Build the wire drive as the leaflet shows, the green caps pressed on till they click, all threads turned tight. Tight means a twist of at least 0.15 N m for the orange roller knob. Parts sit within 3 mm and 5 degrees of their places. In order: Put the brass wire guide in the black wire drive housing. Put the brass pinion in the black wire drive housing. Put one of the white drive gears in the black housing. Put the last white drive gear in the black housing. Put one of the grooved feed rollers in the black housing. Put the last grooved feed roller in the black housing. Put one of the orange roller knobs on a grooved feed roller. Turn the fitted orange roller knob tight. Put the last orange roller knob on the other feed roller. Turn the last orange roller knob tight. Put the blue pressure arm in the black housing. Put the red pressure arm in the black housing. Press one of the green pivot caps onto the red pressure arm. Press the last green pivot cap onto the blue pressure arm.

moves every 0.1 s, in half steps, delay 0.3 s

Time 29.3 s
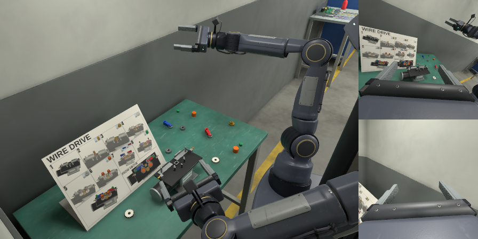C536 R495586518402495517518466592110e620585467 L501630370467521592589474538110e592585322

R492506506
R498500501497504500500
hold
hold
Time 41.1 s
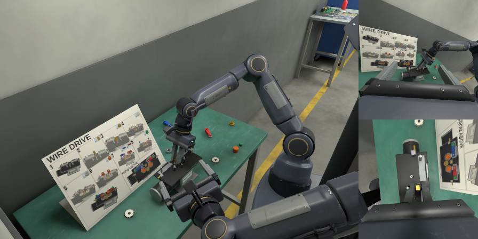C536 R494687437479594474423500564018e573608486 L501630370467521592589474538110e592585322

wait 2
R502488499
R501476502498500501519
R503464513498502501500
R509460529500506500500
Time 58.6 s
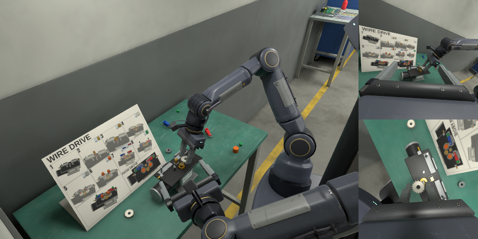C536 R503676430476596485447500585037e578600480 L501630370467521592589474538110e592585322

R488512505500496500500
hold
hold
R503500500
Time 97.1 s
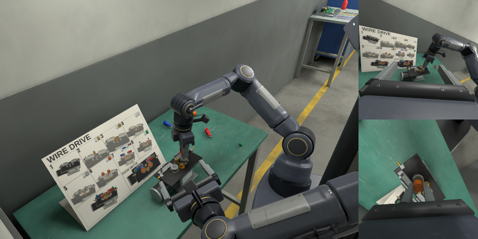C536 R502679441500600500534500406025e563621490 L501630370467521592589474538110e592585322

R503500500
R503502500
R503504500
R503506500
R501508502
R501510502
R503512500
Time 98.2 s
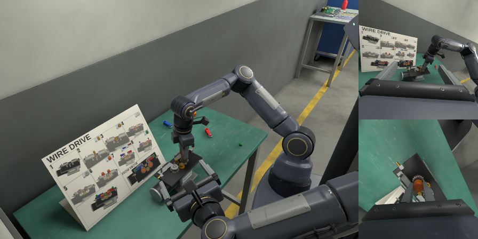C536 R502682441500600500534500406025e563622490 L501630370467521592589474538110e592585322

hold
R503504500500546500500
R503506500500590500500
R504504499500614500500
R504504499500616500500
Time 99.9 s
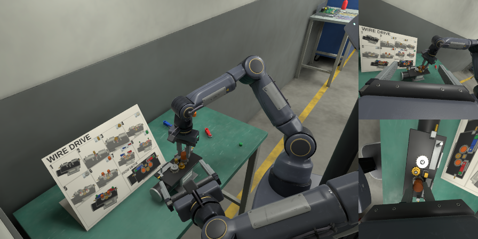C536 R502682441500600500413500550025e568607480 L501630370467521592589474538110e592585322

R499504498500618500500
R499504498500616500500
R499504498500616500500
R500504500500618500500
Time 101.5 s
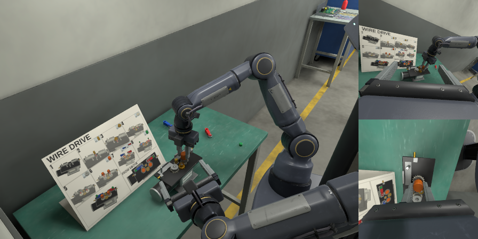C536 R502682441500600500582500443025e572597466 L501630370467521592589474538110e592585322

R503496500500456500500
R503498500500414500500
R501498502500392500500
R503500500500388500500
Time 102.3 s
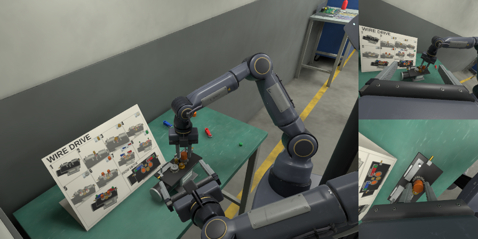C536 R502683441501600500599499513033e571599470 L501630370467521592589474538110e592585322

R502498499501386502500
R503500500500388500500
R501500502500386500500
R501500502498386501500
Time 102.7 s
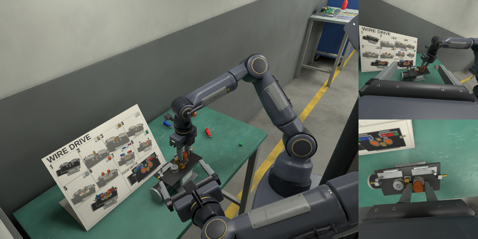C536 R502683441501600500559500581033e569603475 L501630370467521592589474538110e592585322

R503498500498390501500
R503498500500388500500
R502500499500388500500
R502500499500388500500
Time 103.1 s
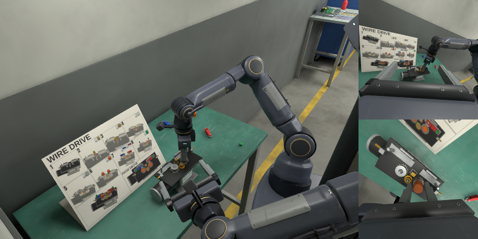C536 R502683441500600500493500600033e568607479 L501630370467521592589474538110e592585322

R503498500500388500500
R503498500500386500500
R503500500500388500500
R501500502500386500500
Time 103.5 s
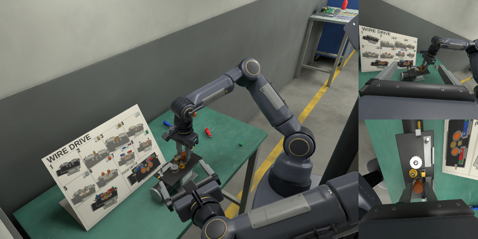C536 R502683441500600500424500565033e566611484 L501630370467521592589474538110e592585322

R502498499500386500500
R502498499500388500500
R503500500500386500500
R501500502500388500500
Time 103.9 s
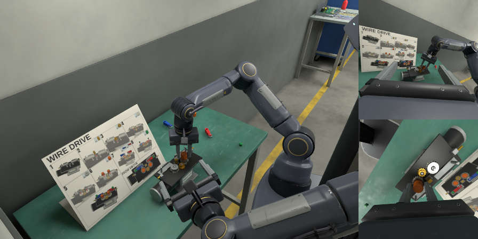C536 R502683441500600500402500479033e565617487 L501630370467521592589474538110e592585322

R503500500500386500500
R502498499500394500500
R503498500500432500500
R502498499500472500500
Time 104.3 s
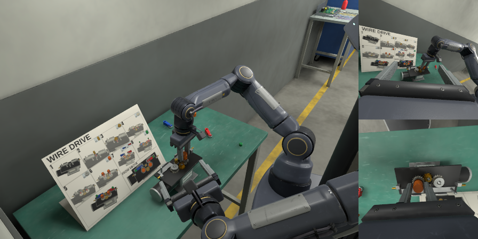C536 R502683441500600500447500415033e563622490 L501630370467521592589474538110e592585322

hold
R503500500500500500467
R501500502
hold
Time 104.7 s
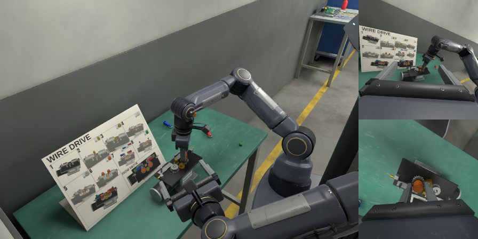C536 R502683441500600500485500401033e561625492 L501630370467521592589474538110e592585322

hold
hold
hold
R502498499500546500500
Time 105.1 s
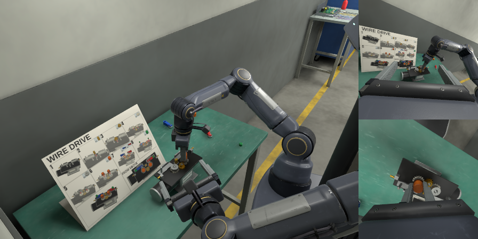C536 R502683441500600500485500401025e561625492 L501630370467521592589474538110e592585322

R502498499500590500500e505484493
R502498499500612500500
R502498499500612500500
R502498499500612500500
R502498499500612500500
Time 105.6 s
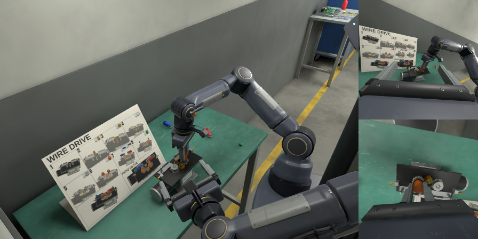C536 R502683441500600500456500410025e562624491 L501630370467521592589474538110e592585322

R502498499500612500500
R502498499500614500500
R502498499500614500500
R503498500500612500500
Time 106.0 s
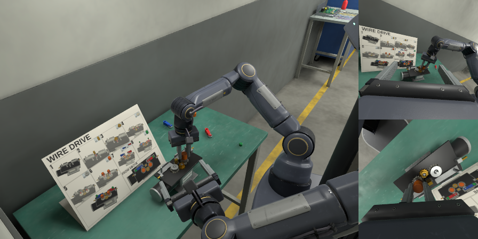C536 R502683441500600500402500478025e564618488 L501630370467521592589474538110e592585322

R503498500500612500500
R503498500500612500500
R502498499500614500500
R502498499500612500500
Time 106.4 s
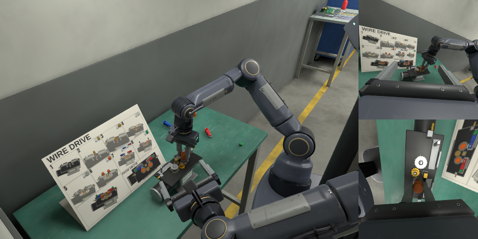C536 R502683441500600500417500555025e566612485 L501630370467521592589474538110e592585322

R502498499500614500500
R502498499500612500500
R502498499500614500500
R502498499500616500500
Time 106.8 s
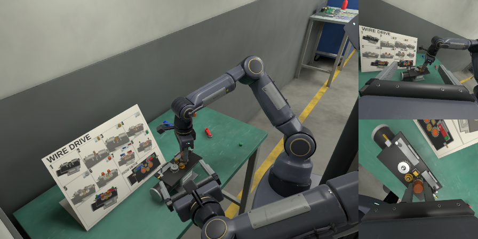C536 R502683441500600500482500598025e568607480 L501630370467521592589474538110e592585322

R502496499500614500500
R502496499500610500500
R502496499500612500500
R502496499500612500500
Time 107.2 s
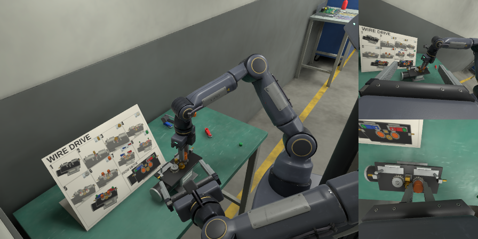C536 R502683441500600500559500581025e569603475 L501630370467521592589474538110e592585322

R502496499500614500500
R502496499500614500500
R502496499498612501500
R502496499498606501510
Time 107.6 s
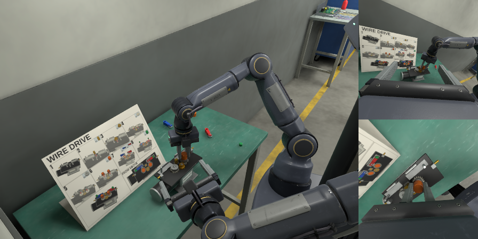C536 R502683441500600500599500514025e570600470 L501630370467521592589474538110e592585322

R502496499500568500508
hold
hold
hold
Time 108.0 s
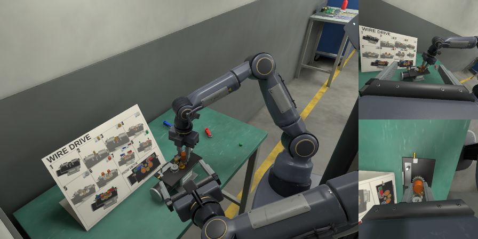C536 R502683441500600500582500442025e572597466 L501630370467521592589474538110e592585322

R501500502500500500500
R503500503500492500500
R504500502500456500500
R503498500500414500500
R503498500500392500500
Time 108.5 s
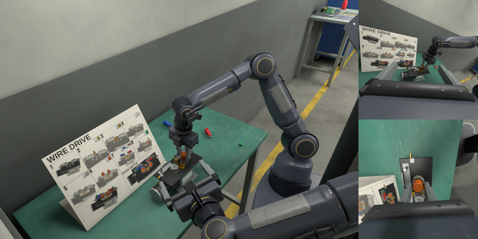C536 R502683441500600500579500438033e572597465 L501630370467521592589474538110e592585322

R501500502500388500500
R503500500500388500500
R502500499500386500500
R502498499498386501500
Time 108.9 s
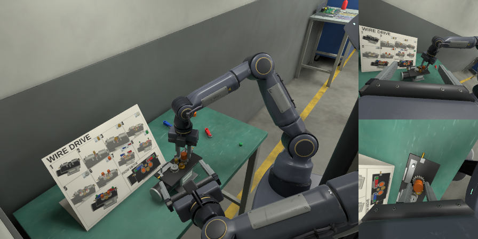C536 R502683441500600500599500484033e571598468 L501630370467521592589474538110e592585322

R501498502498388501500
R503498500500386500500
R503500500500388500500
R503500500500386500500
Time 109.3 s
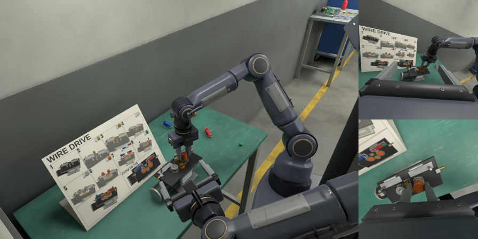C536 R502683441500600500580500559033e570602473 L501630370467521592589474538110e592585322

R501500502500388500500
R502498499500386500500
R503498500498388501500
R503500500498390501500
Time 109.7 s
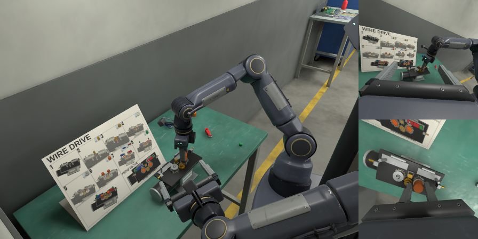C536 R502683441500600500513500599033e569606478 L501630370467521592589474538110e592585322

R503500500500386500500
R502498499500388500500
R502498499500386500500
R501498502500388500500
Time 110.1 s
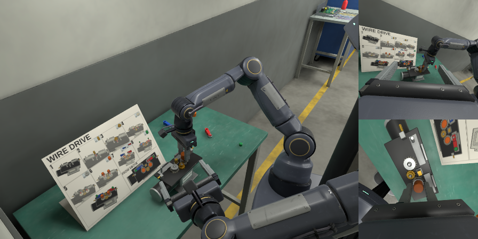C536 R502683441500600500437500578033e567610483 L501630370467521592589474538110e592585322

R501500502500386500500
R503500500500386500500e488534520
R503500500500388500500
R503498500500388500500
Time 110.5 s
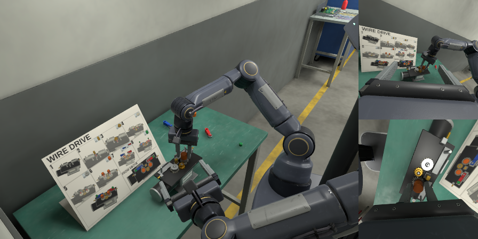C536 R502683441500600500400500510033e565615486 L501630370467521592589474538110e592585322

R502498499500386500500
R502498499500386500500
R502500499500394500500
R501500502500430500500
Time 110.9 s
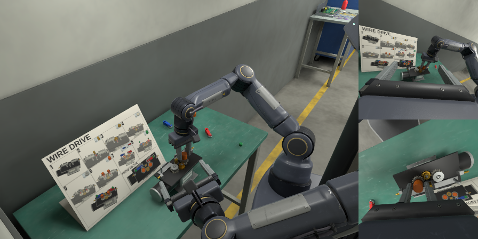C536 R502683441500600500424500435033e563621490 L501630370467521592589474538110e592585322

hold
hold
R502498499500500500467
hold
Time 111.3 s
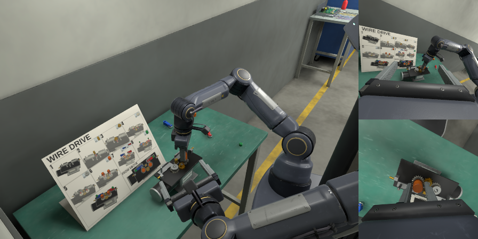C536 R502683441500600500483500401033e561626492 L501630370467521592589474538110e592585322

hold
hold
hold
hold
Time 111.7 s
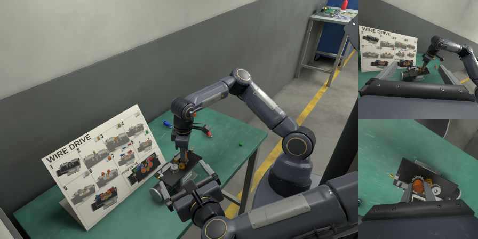C536 R502683441500600500485500401028e561626492 L501630370467521592589474538110e592585322

R503498500500546500500
R503498500500590500500
R504498499500614500500
R503498497500612500500
R503498497500610500500
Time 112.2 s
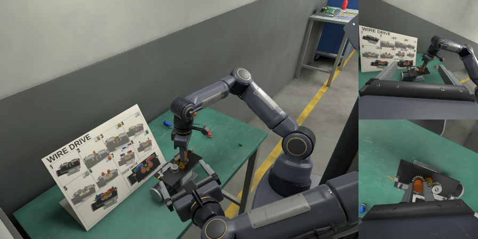C536 R502683441500600500465500406025e561625492 L501630370467521592589474538110e592585322

R503498497500612500500
R502498499500612500500e508480488
R502498499500614500500
R502498499500612500500
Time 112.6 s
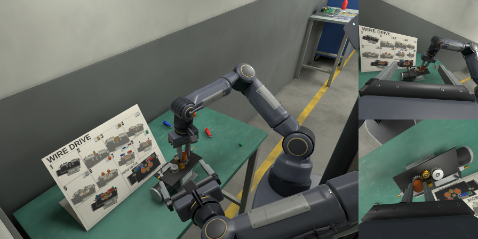C536 R502683441500600500413500451025e564619489 L501630370467521592589474538110e592585322

R502498499500614500500
R502498499500614500500
R502498499500612500500
R502498499500614500500
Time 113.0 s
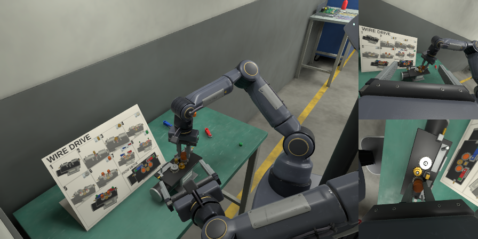C536 R502683441500600500408500538025e566615486 L501630370467521592589474538110e592586322

R502498499500612500500
R502498499500614500500
R502498499500614500500
R500498500500612500500
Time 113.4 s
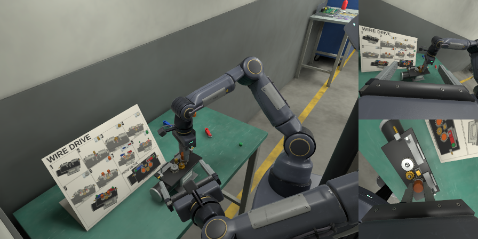C536 R502683441500600500463500593025e568609482 L501630370467521592589474538110e592586322

R500498500500612500500
R500498500500612500500
R500498500500614500500
R500498500500612500500
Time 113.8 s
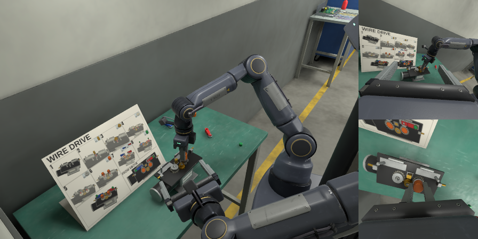C536 R502683441500600500541500591025e569605477 L501630370467521592589474538110e592586322

R500498500500612500500
R501498502500614500500
R501498502500614500500
R501498502500612500500
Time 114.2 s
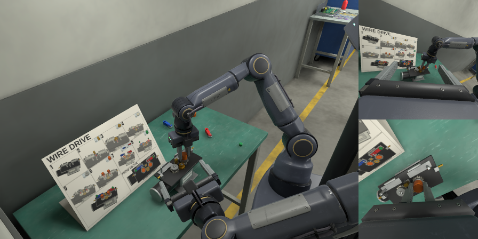C536 R502683441500600500590500543025e570601472 L501630370467521592589474538110e592585322

R501498502500606500510
R503498500500568500508
R503496500500530500500
hold
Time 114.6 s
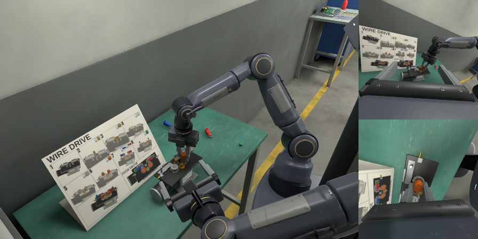C536 R502683441500600500590500457025e571598467 L501630370467521592589474538110e592586322

hold
hold
R503500500500492500500
R501500502500456500500
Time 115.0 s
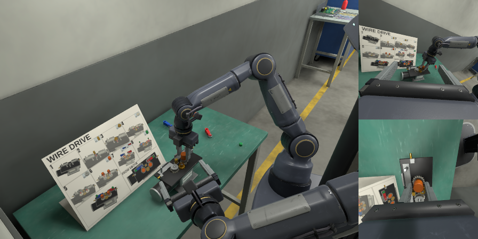C536 R502683441500600500579500438033e572597465 L501630370467521592589474538110e592586322

R503500500500414500500
R501500502500390500500
R503500500500388500500
R502498499500388500500
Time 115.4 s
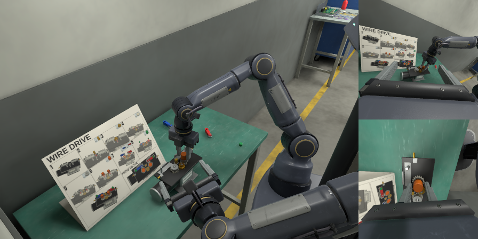C536 R502683441500600500589500455033e572597466 L501630370467521592589474538110e592586322

R503498500500388500500
R501498502500388500500
R503500500500386500500
R502500499498386501500
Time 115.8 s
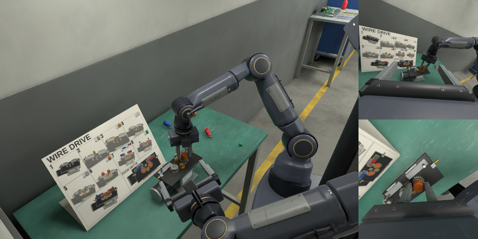C536 R502683441500600500597500524033e570600471 L501630370467521592589474538110e592586322

R503500500500386500500
R501498502500386500500
R502498499500388500500
R503498500500386500500
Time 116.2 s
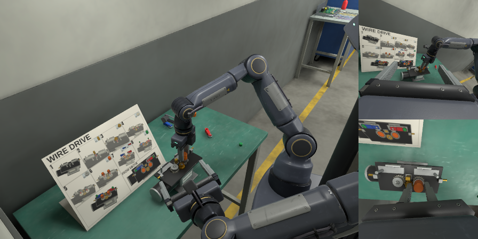C536 R502683441500600500551500586033e569604476 L501630370467521592589474538110e592586322

R503500500500388500500
R503500500500388500500
R502500499500386500500
R501498502500388500500
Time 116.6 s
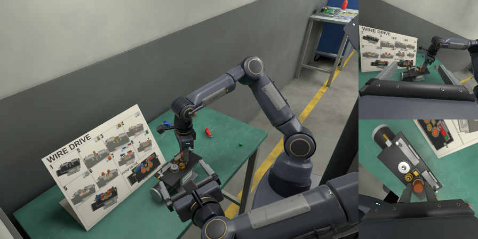C536 R502683441500600500464500593033e568608480 L501630370467521592589474538110e592586322

R501498502500388500500
R503498500500388500500
R502500499500388500500
R502500499500386500500
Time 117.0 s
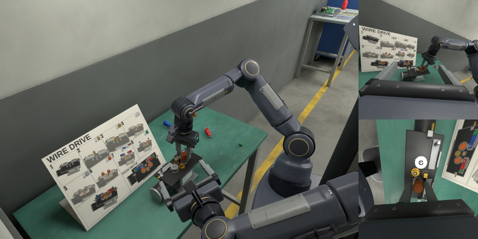C536 R502683441500600500407500538033e566613485 L501630370467521592589474538110e592586322

R503500500500390500500
R503498500500386500500
R503498500500388500500e486534514
R502498499500388500500
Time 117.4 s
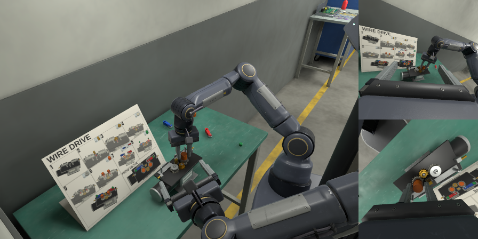C536 R502683441500600500408500460033e564618488 L501630370467521592589474538110e592586322

R501500502500394500500
R501500502500432500500
R503500500500472500500
hold
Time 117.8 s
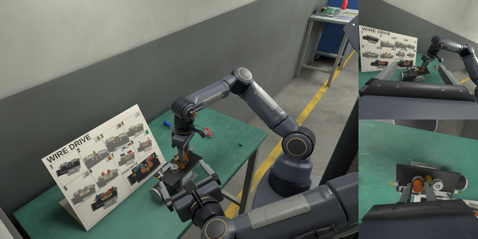C536 R502683441500600500456500410033e562624491 L501630370467521592589474538110e592586322

R502498499500500500467
hold
hold
hold
hold
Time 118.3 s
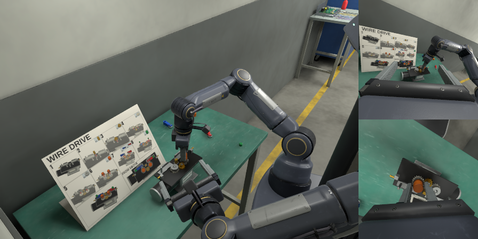C536 R502683441500600500485500401033e561626492 L501630370467521592589474538110e592586322

hold
hold
hold
R503498500500544500500
